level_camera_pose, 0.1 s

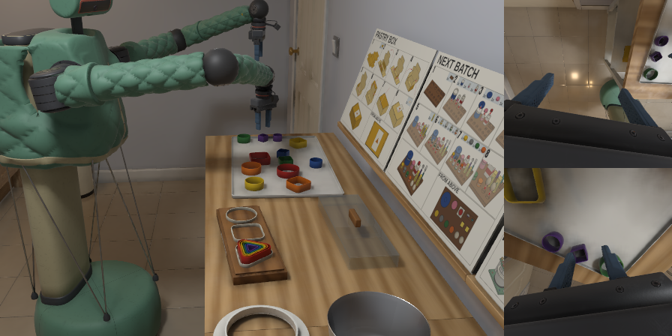R 47 621 1999, -1 100 0, -71 -1 -70, 46. L 31 390 2332, 0 100 0, -14 0 -99, 110. Base. Camera 704, 0 38 93, 100 0 0
R512655750499600500429499430046 L508597833500600500486500401110 B500500500

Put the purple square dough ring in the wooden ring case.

R512661758500600499430500429046 L508598833
